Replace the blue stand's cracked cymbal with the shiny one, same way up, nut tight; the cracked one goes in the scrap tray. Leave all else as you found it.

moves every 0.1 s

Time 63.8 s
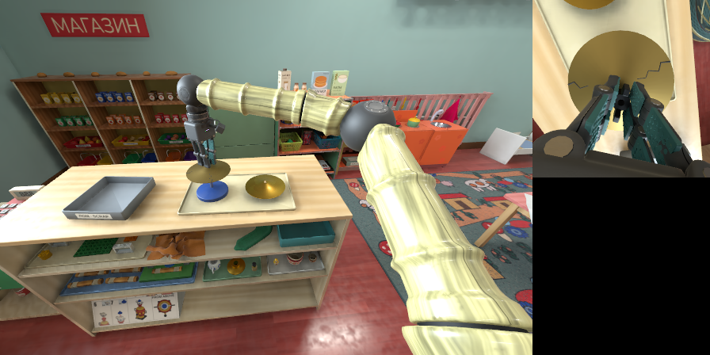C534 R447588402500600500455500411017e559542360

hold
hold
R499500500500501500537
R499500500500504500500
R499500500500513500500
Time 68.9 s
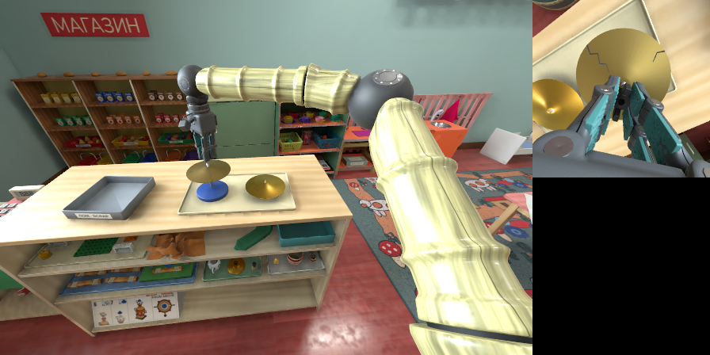C534 R448582403500600500425500566017e559526354

R533495523500535500500e519494496
R537503532500537500500e519498498
R535512537500536500500e513503501
R529522540500533499500e506508503
R522528539501530499500e499513506
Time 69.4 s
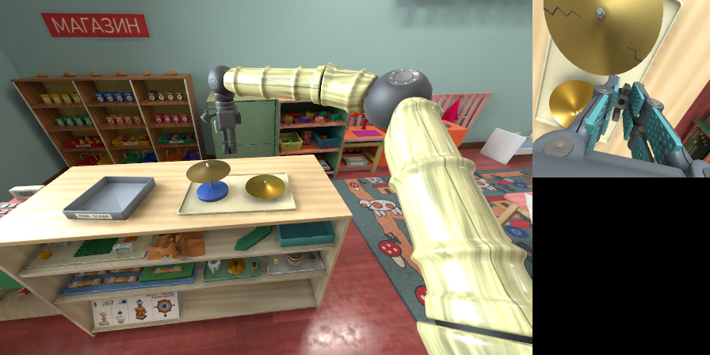C534 R465583418500600499480501598017e566527354

R516533538501527499500e495519508
R512539537501524500500
R510543535501522500500
R508542532501521500500
R505539525501518500500e489523509
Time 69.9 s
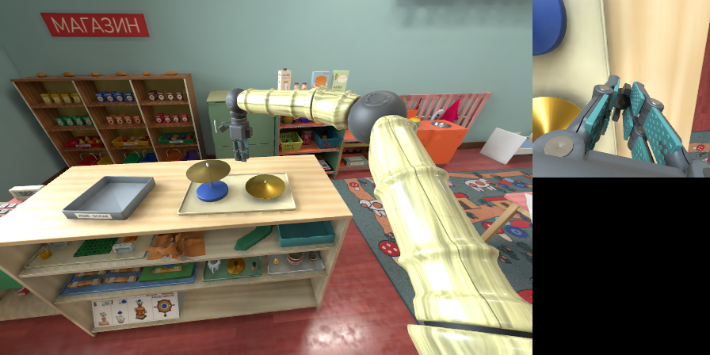C534 R474605440500600499531501595017e561538358

R503538516501515500500e494521507
R502531508501510500500e498516505
R500523502501505500500
R499515500500502500500
R499509499500501500500
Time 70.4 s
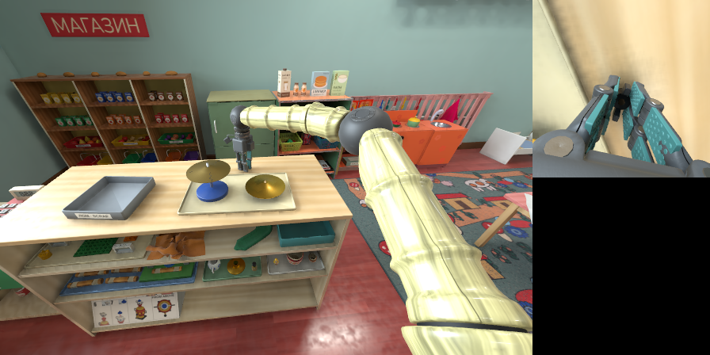C534 R475620445500600500547500588017e559546361

R500503500
hold
hold
R499503500500500500510
hold
hold
